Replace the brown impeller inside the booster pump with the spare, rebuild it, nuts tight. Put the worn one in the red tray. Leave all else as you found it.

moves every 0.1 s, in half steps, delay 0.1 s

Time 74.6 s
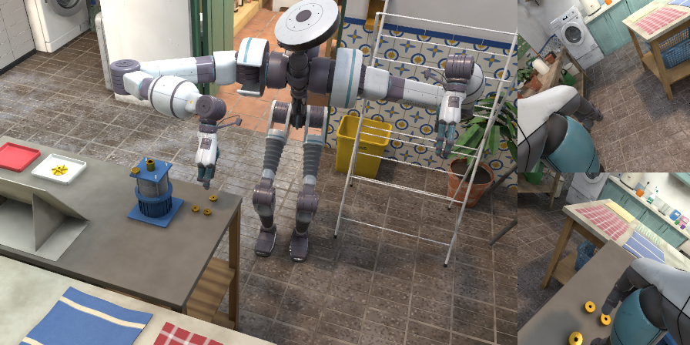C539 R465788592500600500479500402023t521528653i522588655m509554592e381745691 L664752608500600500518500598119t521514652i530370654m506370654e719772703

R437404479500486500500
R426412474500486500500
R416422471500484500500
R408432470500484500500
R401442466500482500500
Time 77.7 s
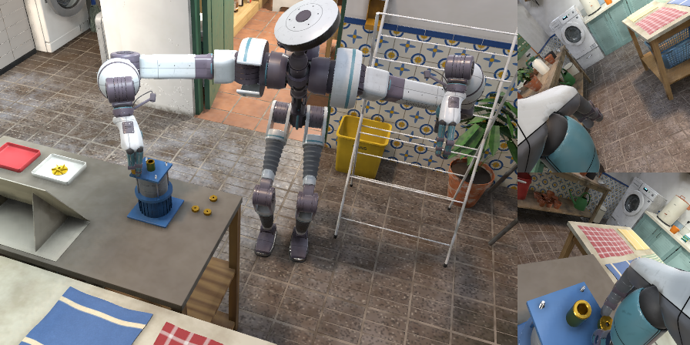C539 R410764576500600500523500403005t522542651i523580655m509554590e378743706 L664752608500600500518500598119t521514652i530370654m506370654e719772704

R491502458t500504499m500500496e505490461
R462502478t499490504i498513504m500500503
R446502488t496488504m500499505
R442504488t490486504
R445506514t481485503m500500503
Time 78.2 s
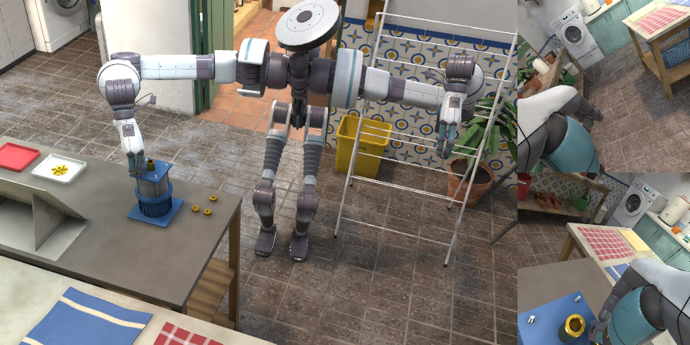C539 R410763570500600500524500403000t537546651i524576654m509553590e379742700 L665752608500600500518500598119t521514652i530370654m506370654e719772703

R453508542t478485503m499501502
R482510542t471486502
R522514519t481494500
R552504511t498504499i500497499
R559502515t506507500i501493499
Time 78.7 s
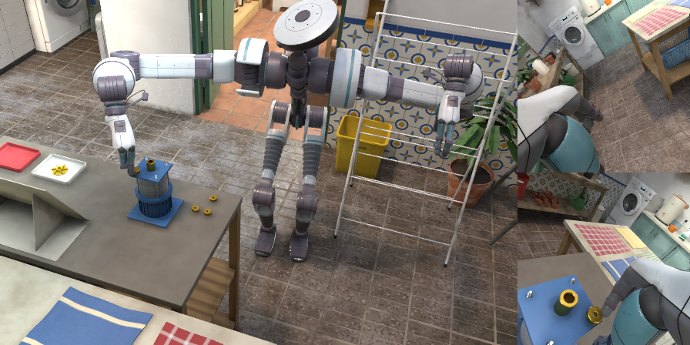C539 R403763575500600499523499403020t515529654i522585656m508554593e378742706 L663751608501600500519500598119t521514652i530370654m506370654e718772703

R545498493t507507499i501490498
R522498462i501492498
R488502459i500499500
R463504480i500502500e501494494
R448502489
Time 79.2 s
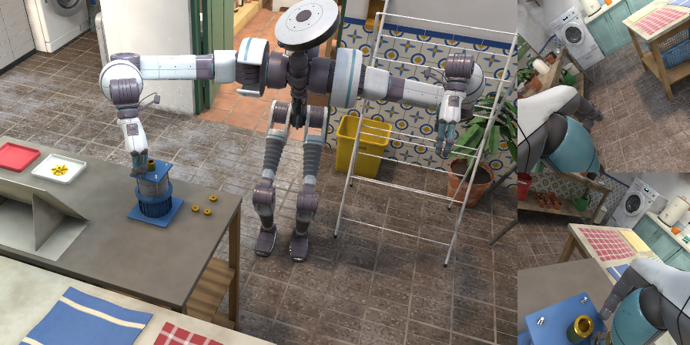C539 R412763571500600500524500403011t524534654i524577654m508554593e379742700 L664752608500600500518500598119t521514652i530370654m506370654e719772703

R443502484t492504500
R450510507t491507499
R470514535t490511498
R506508538i500500501
R538494522t499501500
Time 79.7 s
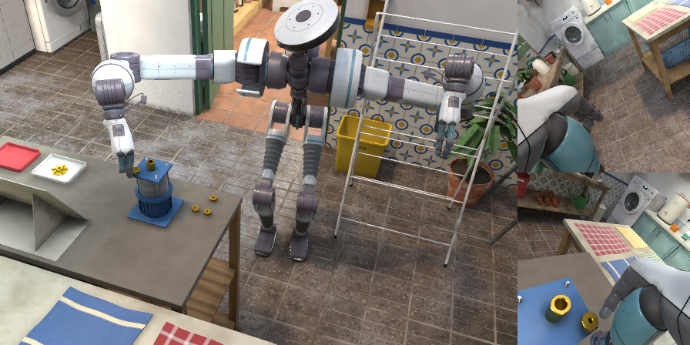C539 R402764573500600501523501403009t522537653i524579654m508554593e378742704 L664752607501600500519500598119t521514652i530370654m506370654e718772703

R555496515t502498500
R555500515
R540500490i501491498
R520498458i501494498
R491500458i500499499e505494462
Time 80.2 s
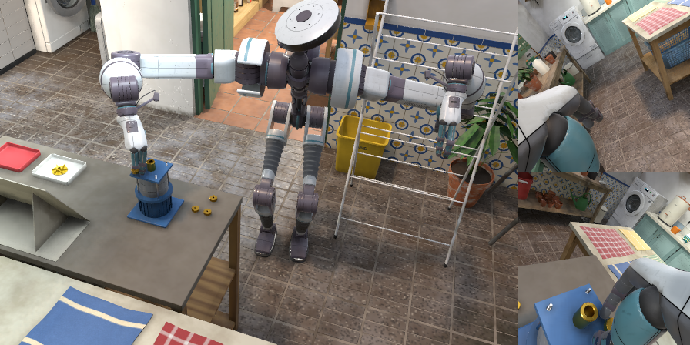C539 R412764576499600500523500403009t521537653i524579655m508554593e378743706 L664752608500600500518500598119t521514652i530370654m506370654e719772703

R464502478i500501500
R446502488i499502501
R442504486t492504500
R449508509t488507499
R469514536t490511499
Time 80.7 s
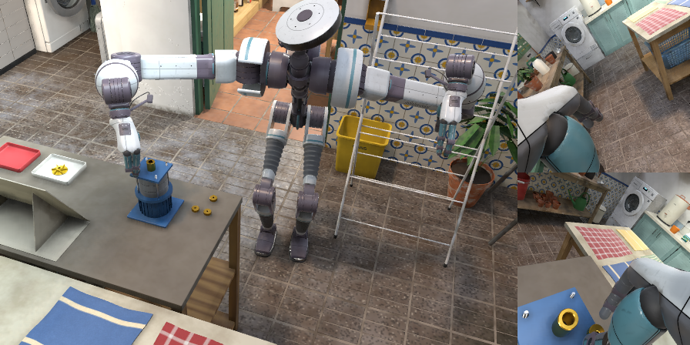C539 R406762570500600500523500403018t528529654i523579655m508554593e379742700 L665751609500600499518501598119t521514652i530370654m506370654e719772703

R506508538t496507499
R539494521t500501500
R554496512t502498500
R555500515
R539500492i501491498
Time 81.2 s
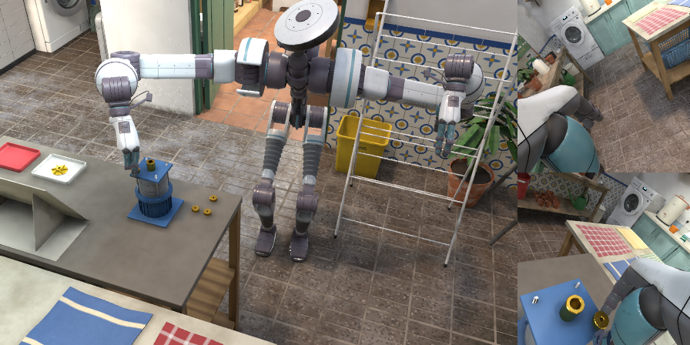C539 R408764575500600500523500403011t520539653i522586656m508554593e378743706 L664752608501600500518500598119t521514652i530370654m506370654e719772703

R521498461i501494498e505492456
R491500458i500499500
R464502478
R447502486t498503499
R443502484t492505499i500501500
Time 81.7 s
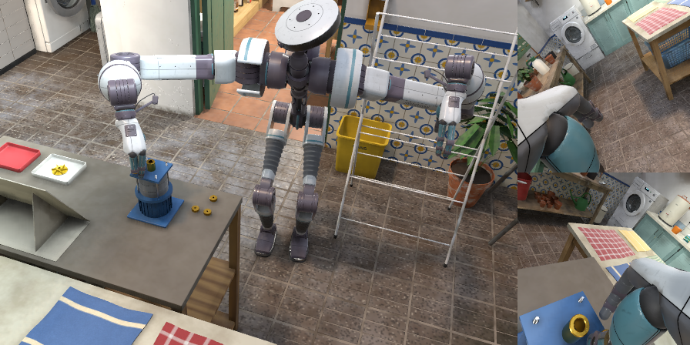C539 R411763571500600501524500403013t529533654i523578655m508554593e379742701 L664752608500600500518500598119t521514652i530370654m506370654e719772703

R450504507t492509499
R468508536t491515497
R487502542t497507498
Rt499501500
Rt502497501
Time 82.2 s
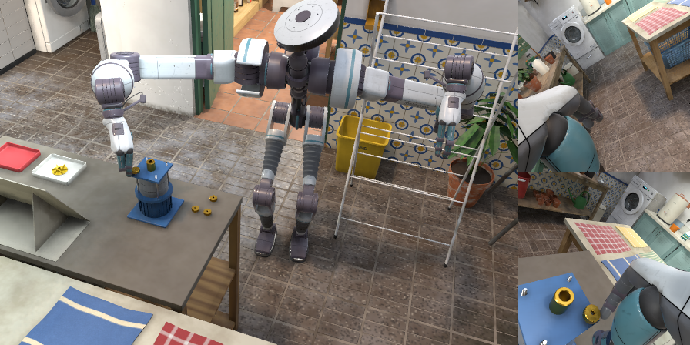C539 R401764575500600500524500403007t520540653i523579655m508554593e378743706 L664752608501600500519500598119t521514652i530370654m506370654e718772703

hold
R501502498i500498499
R513500500
R532498498i500499500
R549500503
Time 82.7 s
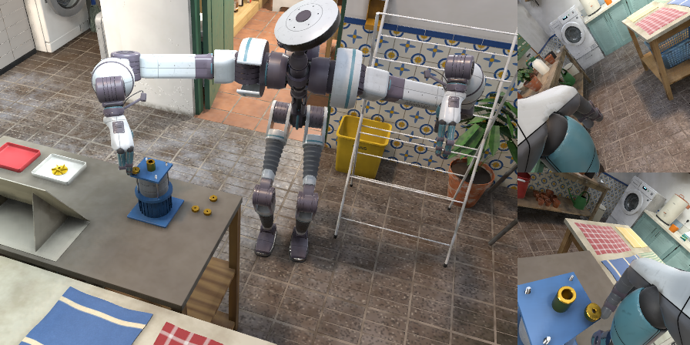C539 R402764576500600500523500403010t522537653i523580655m508554593e378743707 L664752608500600500518500598119t521514652i530370654m506370654e719772703

R558500517
R549500508i501491499
R533498473e504492469
R506502454i501497499
R475504468i500501500
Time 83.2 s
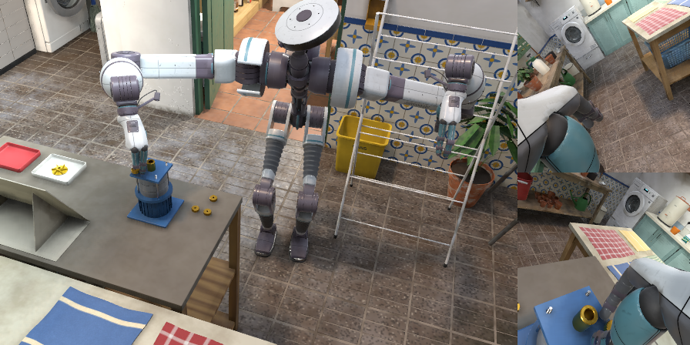C539 R413763575499600500523500403009t522537653i523577655m508554593e378742704 L664751609500600500518500598119t521514652i530370654m506370654e719772704

R453504487i500502500
R443500484t494503499
R445502494t492506499
R458506524t491513497
R489506541t493513497
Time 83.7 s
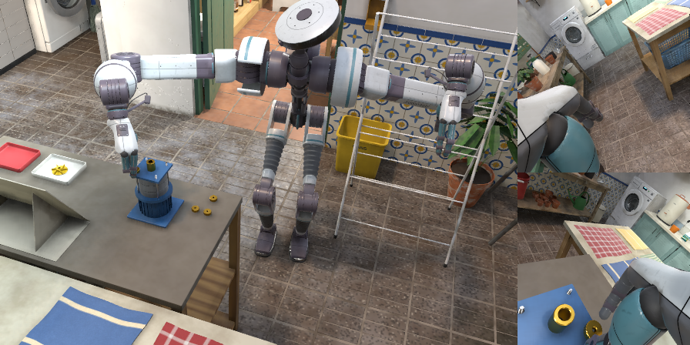C539 R404763570500600500523500403017t524529655i524578655m508554593e379742700 L664751609500600499518501598119t521514652i530370654m506370654e719771704

R526498530t497503499
R548494516t500499500
R558498517
R548500505t502498501i501491499
R533498473i501491498e504492464
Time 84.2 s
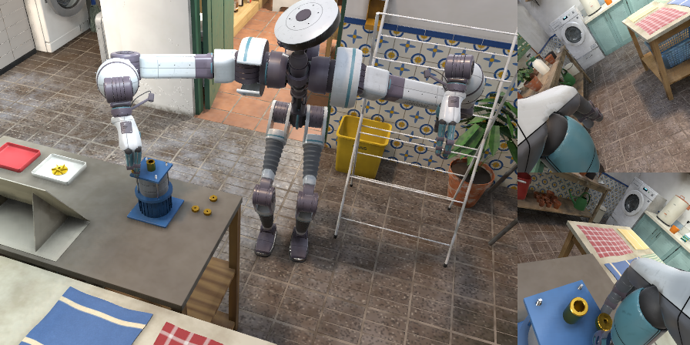C539 R409764576500600500523500403011t521538653i523585656m508554593e378743706 L664752608500600500518500598119t521514652i530370654m506370654e718771704

R506498454i500497499
R475502468i500501500
R454502485
R443502484t494505499
R445504494t492506499
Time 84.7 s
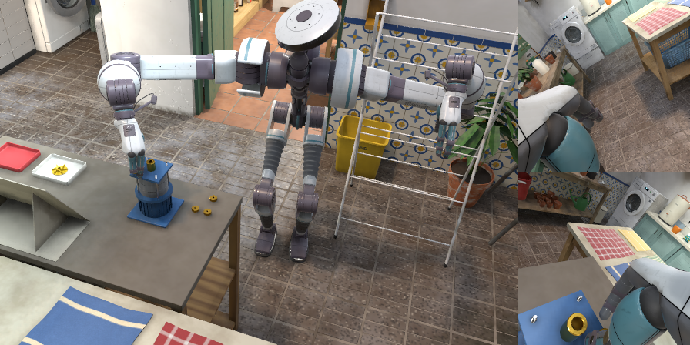C539 R410763571500600501524500403014t532532654i524578655m508554593e379742701 L665752608500600500518500598119t521514652i530370654m506370654e719772703

R458506524t488513497
R490506540t493513497
R526498530t497503499
R548496516t501499500
R556500518
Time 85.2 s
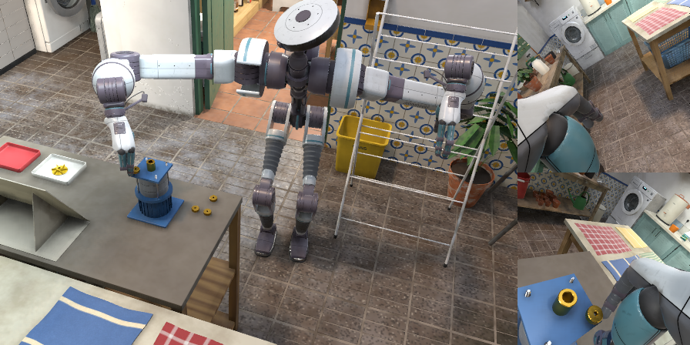C539 R403764575500600500523500403008t519540652i523583656m508554593e378743706 L664751608501600500518500598119t521514652i530370654m506370654e718772703

R548500505t502498501i501491499
R531498473i501491498e504494464
R506500454i500497499e506490454
R475504468i500501500e503496479
R454502485
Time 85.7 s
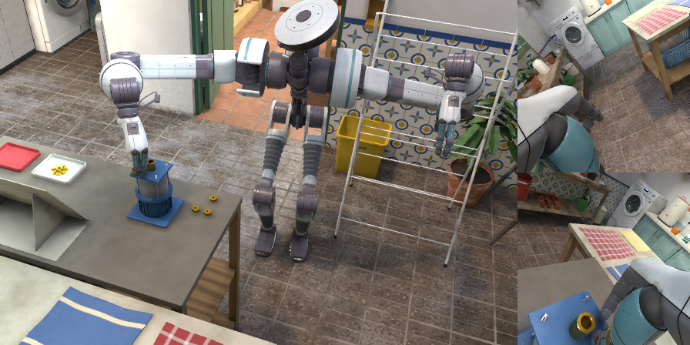C539 R413763572500600500524500403009t522536654i524577654m508554593e379742701 L664752608500600500518500598119t521514652i530370654m506370654e719772703

R443502484t494504498
R445502494t492506498
R459504525t491513497
R492504540t494513497
R526498530t497503500
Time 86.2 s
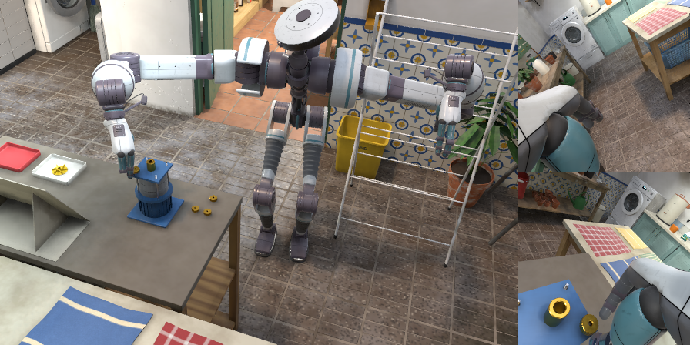C539 R402764571500600500524500403010t523536653i523579655m508554593e379742703 L664752608501600500518500598119t521514652i530370654m506370654e718772704

R546496515t500499501
R556500518t502497501
R548500505i501491498
R531500473i501492498
R506500454i500497499
